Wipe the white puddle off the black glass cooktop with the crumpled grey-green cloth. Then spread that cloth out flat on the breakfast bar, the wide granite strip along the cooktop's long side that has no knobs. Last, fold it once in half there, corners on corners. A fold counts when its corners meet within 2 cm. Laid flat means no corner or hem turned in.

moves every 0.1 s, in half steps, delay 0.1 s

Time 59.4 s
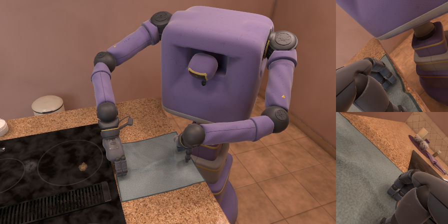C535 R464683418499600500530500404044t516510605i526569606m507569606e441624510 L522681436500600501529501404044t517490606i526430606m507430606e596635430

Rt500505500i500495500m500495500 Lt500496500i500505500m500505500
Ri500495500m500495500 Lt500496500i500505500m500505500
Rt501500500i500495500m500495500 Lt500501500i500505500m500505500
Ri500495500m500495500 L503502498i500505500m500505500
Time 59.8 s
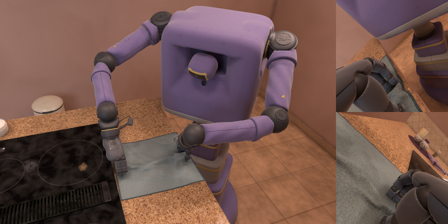C535 R464683418499600500530500404035t516513605i526563606m507563606e441624510 L522681436500600501529501404036t517487606i526435606m507435606e596635430

Ri500496500m500496500 Li500505500m500505500
R501504504i500496500m500496500 Li500505500m500505500
R501504504i500496500m500496500 L504504499i500505500m500505500
Ri500496500m500496500 Li500505500m500505500
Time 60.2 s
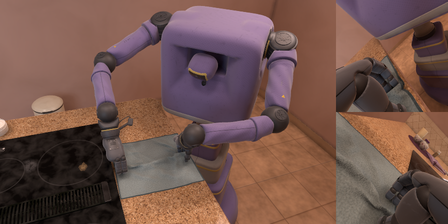C535 R464683417499600500530500405030t516512605i526558606m507558606e441624510 L522681436500600501529501404032t516488606i526440606m507440606e596635430

Ri500496500m500496500 L504502499i500504500m500504500
R502506503i500496500m500496500 Li500504500m500504500
Ri500496500m500496500 L504504499i500504500m500504500
Ri500496501m500496501 Li500504500m500504500
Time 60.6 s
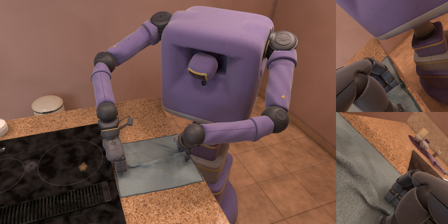C535 R464683417499600500530500404026t517512605i526553606m507553606e441624510 L522682436500600500529500404028t516488606i526445606m507445606e596635430

Ri500496501m500496501 Li500504500m500504500
Ri500496500m500496500 Li500504501m500504501
Ri500495500m500495500 Li500504501m500504501
Ri500496500m500496500 Li500504500m500504500
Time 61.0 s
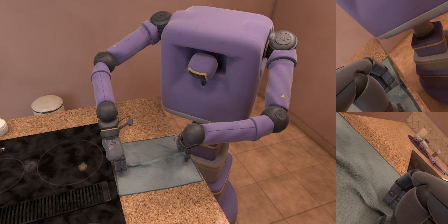C535 R464683417499600500530500404021t517512605i526548606m507548606e441624510 L522682436500600500529500404023t516488606i526450606m507450606e596635430

Ri500496500m500496500 L503504498i500505500m500505500
Ri500496500m500496500 Li500505500m500505500
Ri500496501m500496501
R501504504t500513499i500497498m500499499 Li500504500m500504500
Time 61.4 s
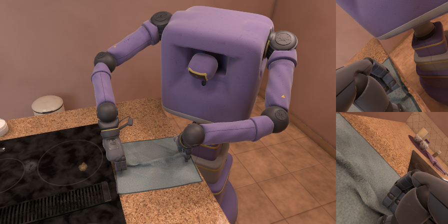C535 R464683417499600500530500404015t517512605i526543606m507543606e441624510 L522682436500600500529500404017t516488606i526455606m507455606e596635430

Rt501522496i500492495m500497498 Lt501490499i500502499m500501500
Rt502529493i500488492m500494496 L504502499t501481497i500507496m500503498
R502504503m500494498 Lt502473494i500511493m500506497
Rt502517495i500489494 L504502499t502476494i500513493m500507497
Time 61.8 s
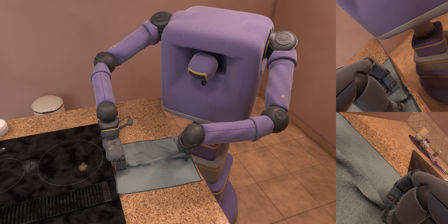C535 R464683418499600500530500404000t517526604i526538604m507538604e441624510 L522682436500600500529500404007t517481605i526459605m507459605e596635430

R502504503t502518495i500488494m500494498 L503502500
Rt502519494 Lt502483495i500512494m500506498
Lt502482494i500513493m500507498
R502506503t502520493 Lt502481494
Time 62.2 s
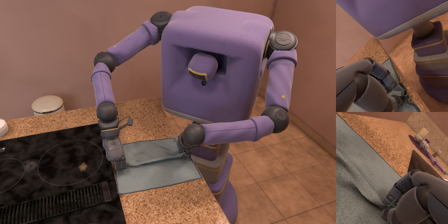C535 R464683418499600500530500404000t517526605i526538605m507538605e441624510 L522682436500600500529500404000t517474604i526461605m507461605e596635430

Lt502480493m500506497
Lt502479493
hold
hold
